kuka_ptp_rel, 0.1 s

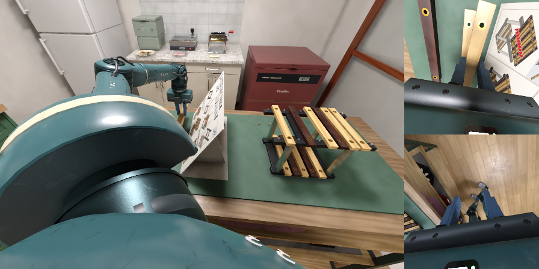R joints 139 75 -124 107 -74 99 -103, 388 -391 322, 0 1 -100, -73 -68 0, 46. L joints 66 83 -84 57 -83 73 21, 348 686 98, 0 0 -100, 74 -67 0, 23. Torso joints 475. Base. Head 57 43. Camera 74 70 568, 40 62 -68, 84 -54 0

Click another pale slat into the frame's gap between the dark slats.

R: PTP_REL {A1 0.04, A2 0.05, A3 0.01, A4 0.06, A5 -0.01, A6 0.03, A7 0.02}
L: PTP_REL {A1 2.42, A2 0.81, A3 2.18, A4 3.29, A5 -2.28, A6 3.93, A7 -1.00}
L: GRIP(0.0)
